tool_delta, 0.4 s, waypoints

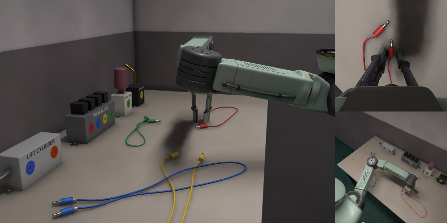R 114 362 1183, 0 100 0, -93 0 37, 26. Base. Camera 380, 0 28 96, 100 0 0

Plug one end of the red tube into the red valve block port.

R500500501499500500490 B501499500
